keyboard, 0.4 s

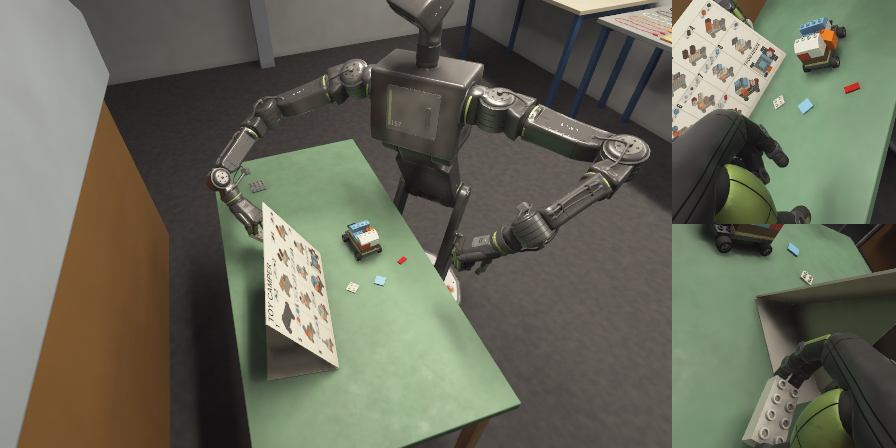R -309 947 953, -1 100 -1, 86 1 -51, 57, tips 15 8 125, 24 81 125, 6 81 125, -10 40 58, -21 40 53. L 304 832 679, 0 100 1, 91 1 -42, 25, tips 16 -19 124, 15 -74 125, 6 -44 74, -10 -40 66, -22 -39 59. Base. Camera 1773, -3 69 72, 100 5 0

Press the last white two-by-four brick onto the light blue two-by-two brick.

R> d1 r9 x15 ring -1 1 0 L> x1
